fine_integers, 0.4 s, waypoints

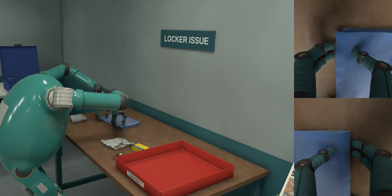R 546 31 821, 20 3 -98, -97 -12 -20, 35, tips 0 -27 146, 12 25 146, -12 25 146. L 520 242 821, 19 3 -98, 97 12 19, 36, tips 0 28 145, 12 -26 146, -12 -26 146. Base. Camera -395 -1654 1472, 55 80 -23, 83 -56 3
54557,3053,82101,-22338,19799,-1942,3515,0,-2698,14556,1152,2516,14636,-1151,2537,14639,51971,24185,82087,19964,22542,2188,3601,0,2751,14541,1151,-2554,14639,-1152,-2565,14629,0,0,0

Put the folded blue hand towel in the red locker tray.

55157,3082,81702,-22011,19501,-2505,2057,0,-1931,14555,1152,1742,14649,-1152,1765,14648,52615,24331,81777,19719,22239,2829,2173,0,2000,14543,1152,-1770,14640,-1152,-1880,14638,-3,2,0
